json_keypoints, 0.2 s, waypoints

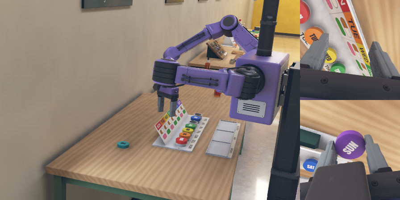R 560 -265 118, 1 0 -100, 63 -78 1, 50. L 438 57 119, 0 -1 -100, 90 -43 0, 70. Base. Camera -181 1675 660, 38 -88 -27, -91 -42 6
{"right": {"points": [559.3, -264.8, 238.2, 538.4, -237.5, 117.9, 582.5, -292.2, 118.4]}, "left": {"points": [438.9, 57.6, 239.0, 479.1, 37.3, 118.9, 397.5, 76.2, 119.1]}, "base": [0.0, 0.0, 0.000]}

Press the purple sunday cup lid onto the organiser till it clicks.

{"right": {"points": [496.6, -271.4, 248.0, 487.6, -244.7, 127.9, 505.7, -299.1, 128.1]}, "left": {"points": [478.0, 126.3, 235.8, 516.9, 103.5, 115.8, 439.4, 150.0, 115.9]}}
